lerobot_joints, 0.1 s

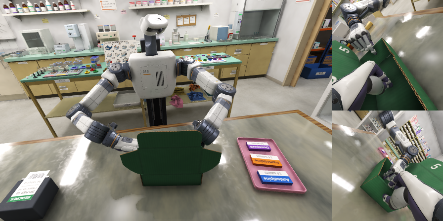R joints 58 39 -53 88 100 -56 -59, 606 -84 55, 27 31 -91, 3 94 33, 1, tips 16 38 122, 16 63 125, 6 45 63, -10 43 57, -22 42 51. L joints 77 23 -78 63 108 -69 -66, 630 51 14, 7 -1 -100, 13 99 0, 0, tips 8 -51 120, 19 -39 121, 6 -43 74, -10 -40 66, -21 -39 59. Torso joints 573. Base. Camera 1041 -15 569, -84 7 -53, 12 99 -5
{"right_j1.pos": 57.7, "right_j2.pos": 38.6, "right_j3.pos": -53.1, "right_j4.pos": 88.2, "right_j5.pos": 100.2, "right_j6.pos": -56.5, "right_j7.pos": -59.2, "right_grip.pos": 1, "right_thumb_x.pos": 15.7, "right_thumb_y.pos": 38.4, "right_thumb_z.pos": 122.3, "right_index_x.pos": 16.0, "right_index_y.pos": 63.4, "right_index_z.pos": 124.6, "right_middle_x.pos": 6.2, "right_middle_y.pos": 44.7, "right_middle_z.pos": 63.3, "right_ring_x.pos": -10.1, "right_ring_y.pos": 43.3, "right_ring_z.pos": 56.5, "right_little_x.pos": -22.3, "right_little_y.pos": 42.1, "right_little_z.pos": 51.1, "left_j1.pos": 77.3, "left_j2.pos": 22.9, "left_j3.pos": -78.0, "left_j4.pos": 62.8, "left_j5.pos": 107.9, "left_j6.pos": -69.4, "left_j7.pos": -66.0, "left_grip.pos": 0, "left_thumb_x.pos": 8.1, "left_thumb_y.pos": -50.9, "left_thumb_z.pos": 120.3, "left_index_x.pos": 18.8, "left_index_y.pos": -39.4, "left_index_z.pos": 121.3, "left_middle_x.pos": 6.1, "left_middle_y.pos": -43.3, "left_middle_z.pos": 73.6, "left_ring_x.pos": -10.1, "left_ring_y.pos": -40.4, "left_ring_z.pos": 66.2, "left_little_x.pos": -21.0, "left_little_y.pos": -39.0, "left_little_z.pos": 59.2, "t1.pos": 573.2, "forward.pos": 0.0, "left.pos": 0.0, "turn_left.pos": 0.0}

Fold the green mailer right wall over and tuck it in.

{"right_j1.pos": 58.2, "right_j2.pos": 37.6, "right_j3.pos": -53.3, "right_j4.pos": 87.3, "right_j5.pos": 100.1, "right_j6.pos": -56.6, "right_j7.pos": -59.0, "right_grip.pos": 0, "right_thumb_x.pos": 18.3, "right_thumb_y.pos": 54.9, "right_thumb_z.pos": 115.8, "right_index_x.pos": 18.8, "right_index_y.pos": 43.9, "right_index_z.pos": 117.1, "right_middle_x.pos": 6.2, "right_middle_y.pos": 44.7, "right_middle_z.pos": 62.8, "right_ring_x.pos": -10.1, "right_ring_y.pos": 43.3, "right_ring_z.pos": 55.6, "right_little_x.pos": -22.0, "right_little_y.pos": 42.1, "right_little_z.pos": 50.9, "left_j1.pos": 76.4, "left_j2.pos": 22.4, "left_j3.pos": -78.4, "left_j4.pos": 61.3, "left_j5.pos": 107.8, "left_j6.pos": -69.3, "left_j7.pos": -67.2, "left_grip.pos": 0, "left_thumb_x.pos": 15.3, "left_thumb_y.pos": -42.8, "left_thumb_z.pos": 124.2, "left_index_x.pos": 17.3, "left_index_y.pos": -50.7, "left_index_z.pos": 124.9, "left_middle_x.pos": 6.1, "left_middle_y.pos": -43.3, "left_middle_z.pos": 74.2, "left_ring_x.pos": -10.1, "left_ring_y.pos": -40.4, "left_ring_z.pos": 66.4, "left_little_x.pos": -20.6, "left_little_y.pos": -39.1, "left_little_z.pos": 59.1, "t1.pos": 572.4, "forward.pos": 0.0, "left.pos": -0.1, "turn_left.pos": 0.0}
